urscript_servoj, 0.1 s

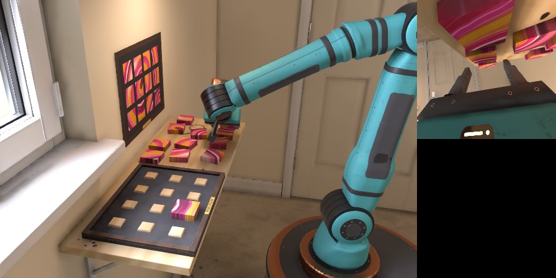R joints 0 -14 130 -51 80 116, 452 -169 883, -12 -77 -63, 99 -15 0, 72. Camera 495 991 1372, 1 -91 -42, -100 -1 0
servoj([-0.0033, -0.2367, 2.2675, -0.8897, 1.3975, 2.0286])
rq_move(88)

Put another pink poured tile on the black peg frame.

servoj([-0.0066, -0.2352, 2.2742, -0.8895, 1.3946, 2.0370])
